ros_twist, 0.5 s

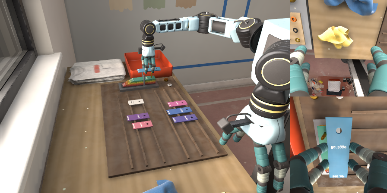R 431 -521 934, 0 2 -100, 4 100 2, 35, tips 19 -25 130, 19 26 131, -19 25 131, -19 -26 131. L 418 259 1072, 0 0 -100, 0 -100 0, 112, tips 19 66 131, 19 -66 131, -19 -66 131, -19 66 131. Base. Camera 704 509 1434, -20 -82 -54, -97 25 -1

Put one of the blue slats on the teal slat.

right_twist: {linear: {x: 0.016, y: -0.028, z: -0.028}, angular: {x: 0.00, y: 0.00, z: 0.00}}
right_gripper: {position: 0.020}
right_thumb: {thumb_x: 0.000, thumb_y: 0.000, thumb_z: 0.000}
right_index: {index_x: 0.000, index_y: 0.000, index_z: 0.000}
right_middle: {middle_x: 0.000, middle_y: 0.000, middle_z: 0.000}
right_ring: {ring_x: 0.000, ring_y: 0.000, ring_z: 0.000}
left_twist: {linear: {x: 0.000, y: 0.000, z: 0.000}, angular: {x: 0.00, y: 0.00, z: 0.00}}
left_gripper: {position: 0.112}
left_thumb: {thumb_x: 0.000, thumb_y: 0.000, thumb_z: 0.000}
left_index: {index_x: 0.000, index_y: 0.000, index_z: 0.000}
left_middle: {middle_x: 0.000, middle_y: 0.000, middle_z: 0.000}
left_ring: {ring_x: 0.000, ring_y: 0.000, ring_z: 0.000}
cmd_vel: {linear: {x: 0.000, y: 0.000}, angular: {z: 0.000}}
